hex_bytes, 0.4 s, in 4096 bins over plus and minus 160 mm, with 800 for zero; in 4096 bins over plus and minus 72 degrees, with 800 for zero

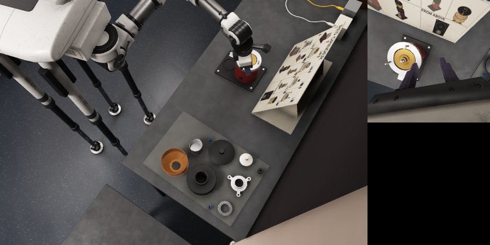R 167 1132 701, 21 98 -2, 0 -2 -100, 50. Base. Camera 1324, -8 92 38, 100 8 0

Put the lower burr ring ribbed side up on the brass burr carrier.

6E6C899077AA8138F053F800800800
